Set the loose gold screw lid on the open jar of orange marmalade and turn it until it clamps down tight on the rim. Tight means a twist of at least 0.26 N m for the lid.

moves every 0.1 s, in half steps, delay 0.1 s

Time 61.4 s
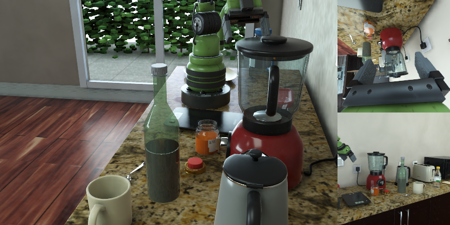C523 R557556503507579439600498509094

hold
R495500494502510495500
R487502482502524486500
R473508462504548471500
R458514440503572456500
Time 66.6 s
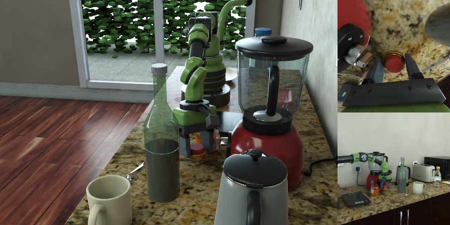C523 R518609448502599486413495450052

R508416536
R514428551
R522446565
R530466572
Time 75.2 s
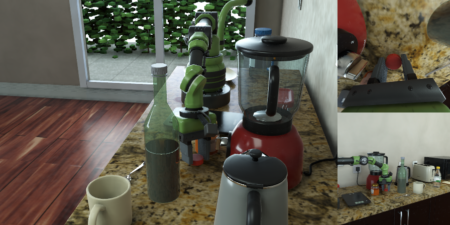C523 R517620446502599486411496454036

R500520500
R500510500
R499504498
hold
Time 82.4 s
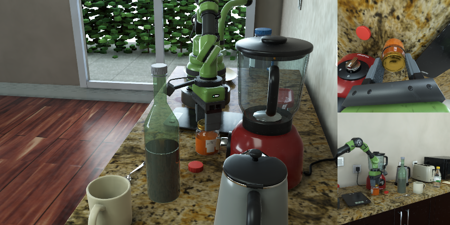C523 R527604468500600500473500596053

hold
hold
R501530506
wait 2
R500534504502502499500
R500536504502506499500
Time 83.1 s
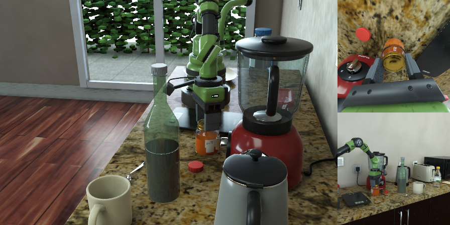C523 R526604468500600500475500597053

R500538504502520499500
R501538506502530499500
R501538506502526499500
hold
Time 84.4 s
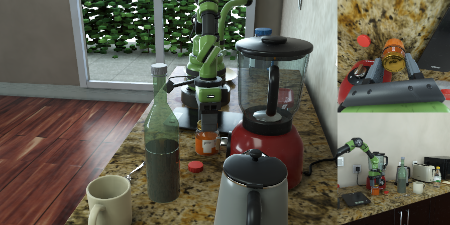C523 R526605468500600498500502600053

hold
hold
hold
R500496500
R501492502
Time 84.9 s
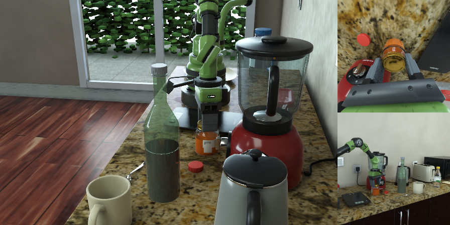C523 R526605468500600498493502600053

R503482507500498500500
R506472517500496500500
R512466539500488500500
R521466561500480500500
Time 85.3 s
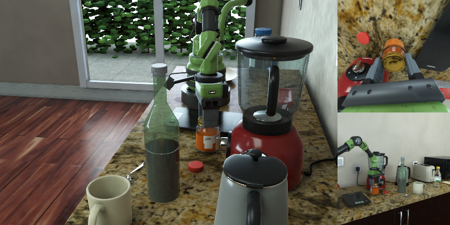C523 R527601471500600498490502599053

R528470580500474500500
R529480588502472499500
R531490592502472499500
R530496594502472499500
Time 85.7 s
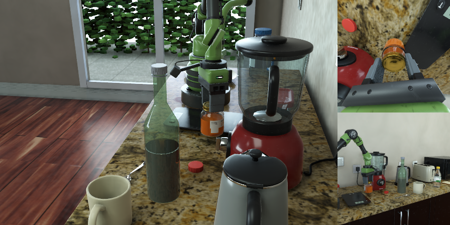C523 R533597486500600498473502596053

R530502590500472500500
R529506584503472501500
R522510565503474501500
R516510546502480499500
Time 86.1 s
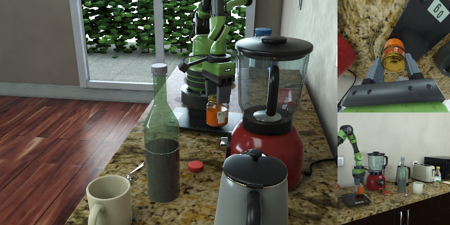C523 R538598500500600498457502590053

R510510524500488500500
R505512511
R502514504
R499516503
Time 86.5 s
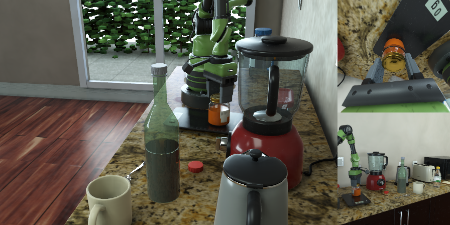C523 R539601504500600498452502588053

R499516503
R499522503
R499526503500504500500
R499528503500510500500
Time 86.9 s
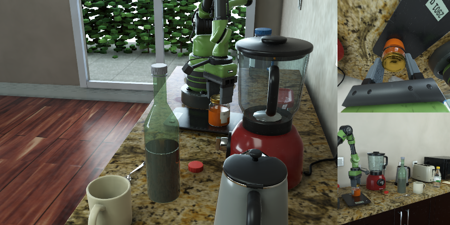C523 R539601504500600498453502588053

R499528503500522500500
R499530503500530500500
R499530503500526500500
hold
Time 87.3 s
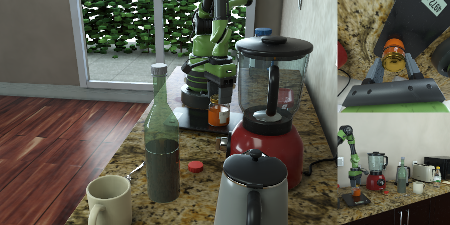C523 R539601504500600498465502594053

hold
hold
R500510500
R500494500
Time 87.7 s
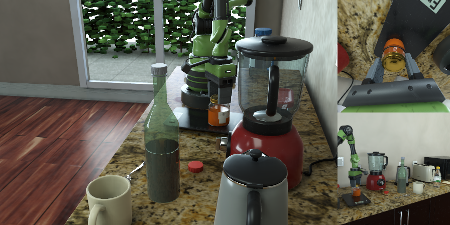C523 R539601504500600498467502594053

R497482495
R496474487500498500500
R489474468500494500500
R484478448500488500500
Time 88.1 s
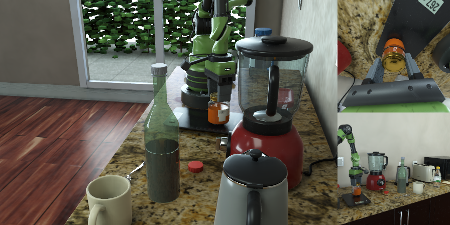C523 R538598501500600498466502594053

R477488434500484500500
R475496425500484500500
R473504422500484500500
R473508422500482500500
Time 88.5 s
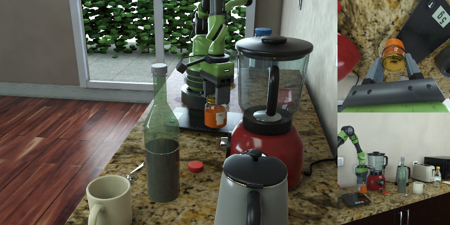C523 R534597489500600499457501590053

R473514422498482501500
R474518424498482501500
R477520429498484501500
R479522439500484500500
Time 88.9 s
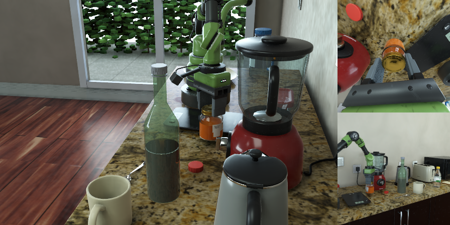C523 R529600475500600499447501585053

R484520454499486498500
R490518469497488499500
R494514483
R497514493498496501512
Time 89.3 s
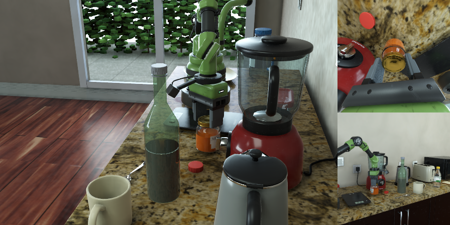C523 R527604469501600498441502581053

R499510498
hold
hold
R501498502
R501494502503500501500
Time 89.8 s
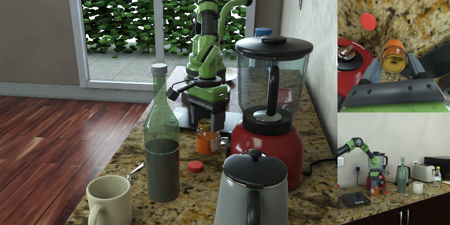C523 R527605468501600498440502580065

R499486503505502502500
R500480500
R500476500503500501500
R500482500
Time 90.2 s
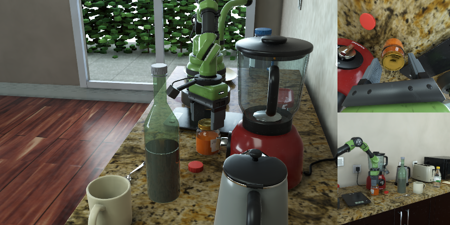C523 R527602469500600500441500581065

R500490500500500500465
R500498500500500500500
R500504500
hold
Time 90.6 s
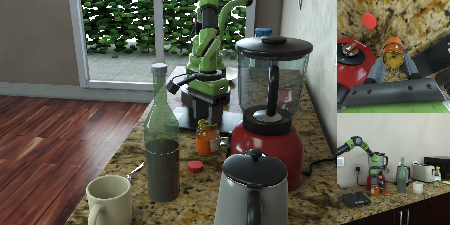C523 R527601469500600500441500581030

hold
hold
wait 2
R500508500
R500516500
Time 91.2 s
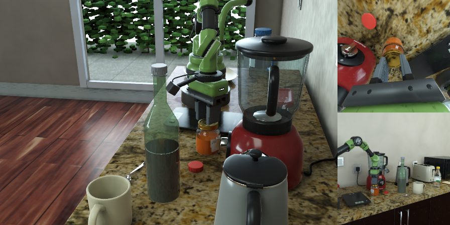C523 R527601469500600500441500580030

R501524502
R499526503
R501532506500506500500
R500542509500512500500
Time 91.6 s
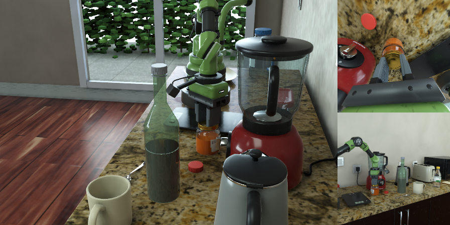C523 R527603468500600500441500581030

R500550509503522501500
R501556511503530501500
R500500500500500500500
R500500500500492500500
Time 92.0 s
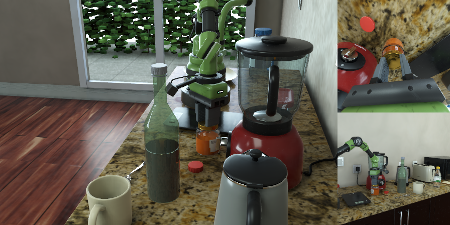C523 R527603469500600499451500587030

hold
hold
hold
R500494500
R501484502498498501500
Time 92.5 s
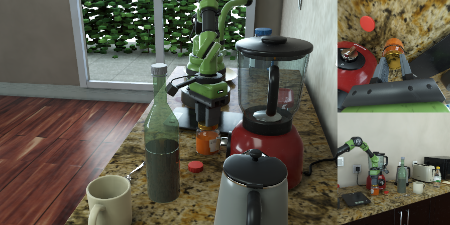C523 R527602468500600499447500585030

R499470503494494501500
R500458504487490502540
R500452509479484503540
R501450515473478504540
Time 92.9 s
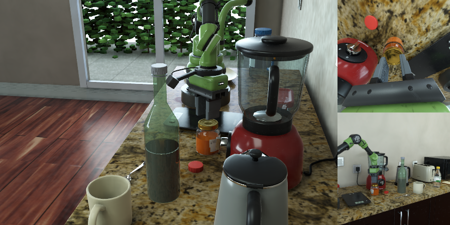C523 R527596469499600492442506581051

R502452521470474506540
R502456528470474506524
R503462530470474508500
R502468532473476509500
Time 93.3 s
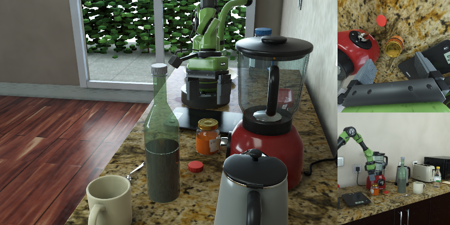C523 R527588474498596473429518568094

R501476526478478510500
R501484520485482510500
R503492510492488506500
hold
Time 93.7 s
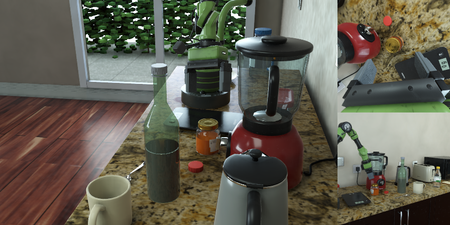C523 R527584478497593462421520557094

hold
hold
hold
hold
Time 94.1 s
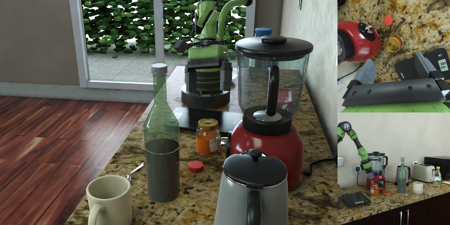C523 R527584478497593462420520557094

hold
hold
hold
hold
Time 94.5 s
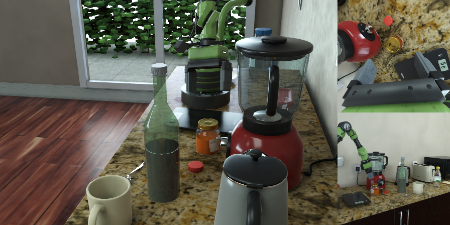C523 R527584478497593462420520557094

done
